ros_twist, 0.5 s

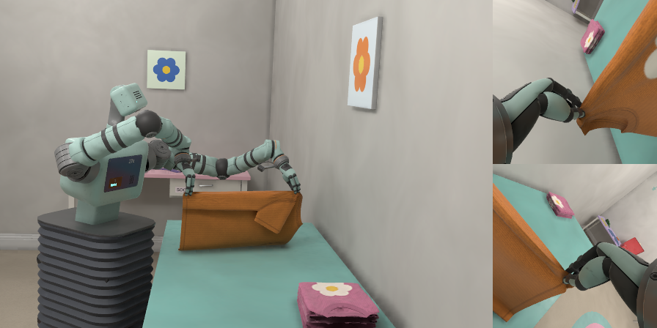R 370 81 244, 3 -6 -100, 79 -61 6, 0, tips 14 27 105, 18 41 105, 3 40 106. L 660 398 244, 33 23 -91, -79 60 -14, 0, tips 13 -33 105, 18 -45 105, 3 -39 106. Base. Camera 1560 -1595 656, -49 86 -14, 87 50 4

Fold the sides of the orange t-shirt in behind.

right_twist: {linear: {x: 0.040, y: -0.060, z: 0.117}, angular: {x: -0.08, y: -0.06, z: 0.29}}
right_gripper: {position: 0.000}
right_thumb: {thumb_x: 0.000, thumb_y: 0.000, thumb_z: 0.000}
right_index: {index_x: 0.000, index_y: 0.000, index_z: 0.000}
right_middle: {middle_x: 0.000, middle_y: 0.000, middle_z: 0.000}
left_twist: {linear: {x: -0.044, y: -0.007, z: 0.116}, angular: {x: -0.11, y: -0.14, z: 0.28}}
left_gripper: {position: 0.000}
left_thumb: {thumb_x: 0.000, thumb_y: 0.000, thumb_z: 0.000}
left_index: {index_x: 0.000, index_y: 0.000, index_z: 0.000}
left_middle: {middle_x: 0.000, middle_y: 0.000, middle_z: 0.000}
cmd_vel: {linear: {x: 0.000, y: 0.000}, angular: {z: 0.000}}
